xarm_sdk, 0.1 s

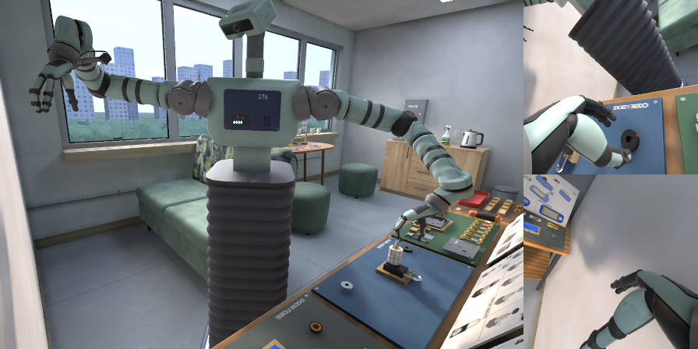R 358 -430 399, 0 0 -100, 100 0 0, 81, tips 13 -10 103, 18 89 104, 3 90 105. L 226 503 44, 0 0 -100, 1 100 0, 46, tips 13 -10 105, 20 -68 105, 5 -68 106. Base. Camera 989 58 421, -97 -2 -25, -3 100 4
right.set_servo_cartesian([357.7, -430.2, 399.3, 179.9, -0.1, 90.0])
right.set_gripper_position(850)
right.move_thumb(12.6, -10.3, 103.3)
right.move_index(17.8, 89.0, 104.3)
right.move_middle(3.4, 89.6, 105.3)
left.set_servo_cartesian([226.3, 502.7, 43.8, 179.7, 0.0, 179.6])
left.set_gripper_position(486)
left.move_thumb(12.7, -9.7, 104.5)
left.move_index(20.2, -68.4, 105.3)
left.move_middle(5.4, -68.4, 105.5)
base.move(0.0, 0.0, 0.0)

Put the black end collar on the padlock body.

right.set_servo_cartesian([357.6, -430.3, 399.3, 180.0, -0.2, 90.0])
left.set_servo_cartesian([226.4, 502.7, 43.8, 179.7, 0.0, 179.6])
left.set_gripper_position(488)
left.move_thumb(12.8, -9.8, 104.5)
left.move_index(20.2, -68.5, 105.3)
base.move(0.0, -0.1, 0.0)
